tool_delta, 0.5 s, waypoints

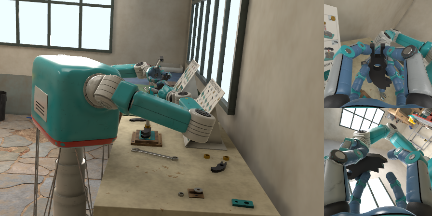R -2 311 1625, -53 -1 85, -80 -32 -51, 49, tips 0 -33 123, 29 0 123, 0 30 123, -29 0 124. L 32 258 1664, 54 2 -84, -21 -96 -16, 35, tips 0 20 122, 22 0 122, 0 -29 122, -28 0 122. Base. Camera 549, 2 23 97, 100 -8 0

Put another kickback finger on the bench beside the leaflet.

R499501500500500500491t500500500i491500500m500491500r511500499 L500500500500500500485t500483491i477506488m501523490r523506489 B500500500
